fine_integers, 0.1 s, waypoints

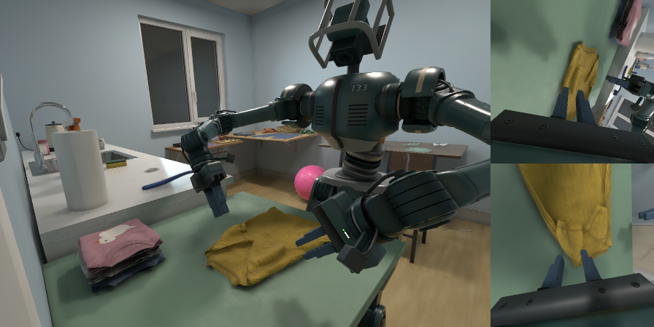R 548 -112 919, 3 52 -85, 7 85 52, 32. L 548 152 923, 1 -76 -65, 0 -65 76, 16. Base. Camera 897 369 1182, -66 -71 -23, -72 69 -5
54806,-11182,91874,1129,30089,8430,3214,54842,15179,92343,22721,66,52,1555,0,0,0

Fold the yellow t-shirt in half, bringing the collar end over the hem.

54730,-10303,91712,1519,30334,7269,3383,54899,15175,92293,22636,83,39,1555,10,-9,-2
